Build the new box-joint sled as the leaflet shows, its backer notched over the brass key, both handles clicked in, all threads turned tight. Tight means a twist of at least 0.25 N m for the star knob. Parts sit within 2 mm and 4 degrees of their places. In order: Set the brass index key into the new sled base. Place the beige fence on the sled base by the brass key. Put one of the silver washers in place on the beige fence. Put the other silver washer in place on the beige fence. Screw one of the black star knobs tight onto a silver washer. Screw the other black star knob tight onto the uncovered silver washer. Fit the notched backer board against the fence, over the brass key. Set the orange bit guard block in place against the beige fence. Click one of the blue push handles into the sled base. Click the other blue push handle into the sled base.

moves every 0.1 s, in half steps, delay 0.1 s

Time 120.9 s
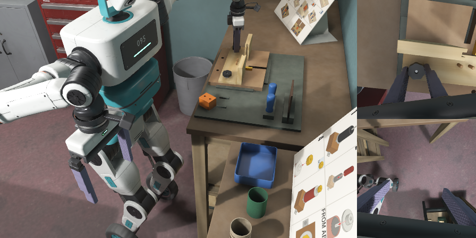C540 R445655379500600500451500413128e374611392 L551703607500600500496500400038e484638640

hold
hold
L500500500500498500510
L500500500500488500500
L500500500500450500500
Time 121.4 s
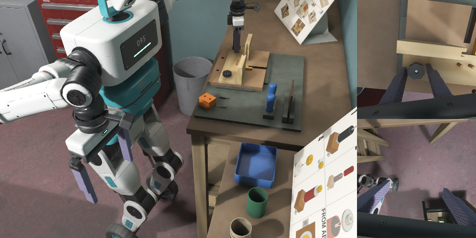C540 R445655379500600500451500413128e374611392 L551703607500600500496500400047e484638640

L500500500500410500500e498504500
L500500500500392500500
L500500500500396500482
L500500500500434500500
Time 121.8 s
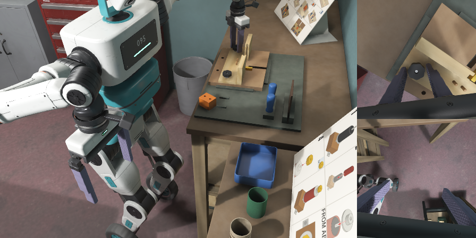C540 R445655379500600500451500413128e374610392 L551703607500600500551500414047e484638640

L500500500500476500500
hold
hold
hold
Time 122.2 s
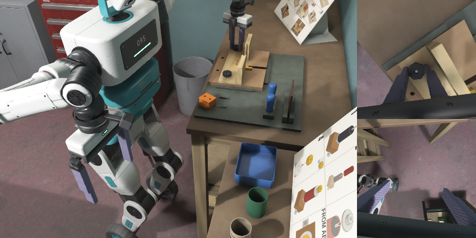C540 R445655379500600500451500413128e374610392 L551703607500600500573500432037e484637640

L500500500500508500500
L500500500500548500490e498506500
L500500500502594500500
L498500498502616500500
L500500498500612500500e498502500
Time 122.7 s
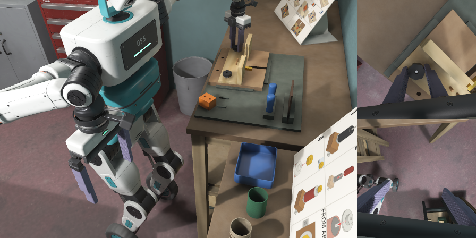C540 R445655379500600500451500413128e374611392 L551703607500600500547500412039e484638640

L500500500500570502500
L502500500500528500500
hold
hold
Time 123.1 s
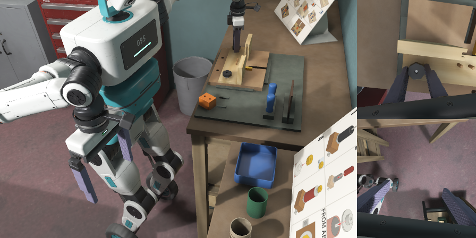C540 R445655379500600500451500413128e374610392 L551703607500600500496500400038e484638640

L500500498500498500510
L500500498500488500500
L500500498500448500500
L500500500500406500500
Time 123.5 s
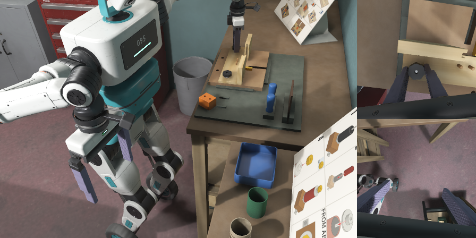C540 R445655379500600500451500413128e374610392 L551703607501600500503500400038e484638640

L500500500500388500500e500504500
L500500500500392500482
L500500500500432500500
L500500502500476500500
